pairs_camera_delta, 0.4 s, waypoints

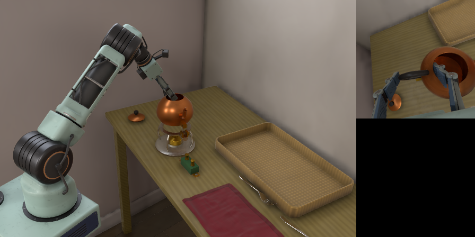R -40 -111 1610, 46 59 66, 41 52 -75, 91. Base. Camera 935, 1 -86 -51

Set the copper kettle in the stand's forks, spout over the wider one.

position x=-1 y=+3 z=+1 rotation rx=-0.4 ry=+0.1 rz=-0.1 grip=-9 | base forward=+0 left=+0 turn_left=+0.0
